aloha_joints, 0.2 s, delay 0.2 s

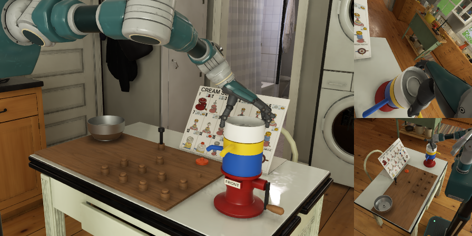R joints 47 96 -66 104 48 -62 86, 424 -569 1033, 1 -2 -100, 51 -86 3, 96, tips -4 -13 118, 24 110 118, 3 114 118, -16 112 115, -31 125 83. Torso joints 815. Camera -517 -962 1329, 80 53 -27, 56 -83 2
[0.817, 1.675, -1.147, 1.817, 0.839, -1.083, 1.500, 1.00, -0.004, -0.013, 0.118, 0.024, 0.110, 0.118, 0.003, 0.114, 0.118, -0.016, 0.112, 0.115, -0.031, 0.125, 0.083, 0.815]

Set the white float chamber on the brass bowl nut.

[0.812, 1.672, -1.151, 1.815, 0.832, -1.079, 1.508, 1.00, -0.006, -0.014, 0.117, 0.024, 0.111, 0.117, 0.003, 0.116, 0.117, -0.016, 0.114, 0.114, -0.031, 0.125, 0.083, 0.815]
